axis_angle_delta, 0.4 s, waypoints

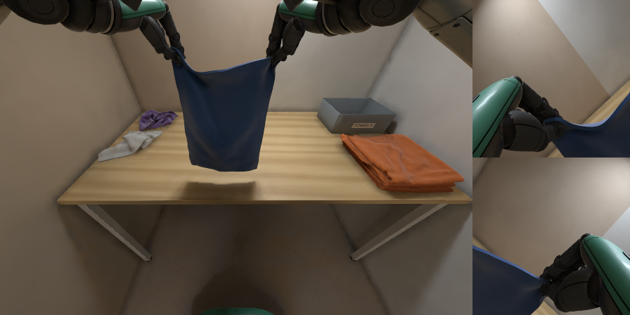R 553 -83 440, 54 20 -82, 77 28 58, 0, tips 16 43 123, 23 52 126, 5 47 125, -13 47 122, -28 49 109. L 556 134 442, 55 -20 -81, -76 28 -58, 0, tips 17 -42 125, 23 -53 127, 6 -50 126, -13 -47 122, -28 -49 110. Base. Head 0 34. Camera 142 0 506, 75 0 -66, 0 -100 0

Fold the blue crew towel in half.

right position: 0.0 0.0 0.0; rotation: 0.19 0.24 -0.95 0.1; thumb: 0.6 3.8 -2.4; index: -0.5 -2.7 -1.4; middle: 0.0 -1.1 -0.6; little: 0.0 0.1 0.0
left position: 0.0 0.0 0.0; thumb: 0.4 -4.3 -2.7; index: -0.5 2.9 -1.5; middle: 0.0 1.2 -0.8; ring: 0.0 0.0 0.0; little: 0.0 -0.1 0.0
base: 0.0 0.0 0.0
head: 0.0 -0.1
